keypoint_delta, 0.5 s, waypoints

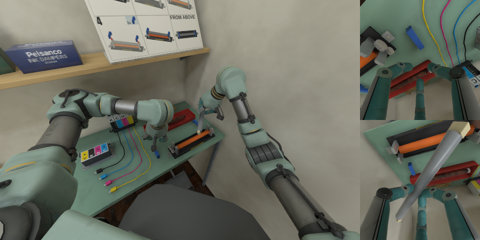R 113 379 487, -24 88 40, -94 -32 14, 15, tips 0 -23 146, 6 9 142, -7 9 142. L -118 458 385, -21 92 34, -87 -2 -49, 37, tips 0 27 147, 23 -13 147, -23 -13 146. Base. Head 16 42. Camera 558, 0 67 74, 100 0 0

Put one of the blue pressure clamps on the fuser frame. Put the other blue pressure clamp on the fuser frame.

R463560440488494508529496524t501518492i496486494m503490496 L477501495496501495500498506t500500500i500500500m500500500 B500500500
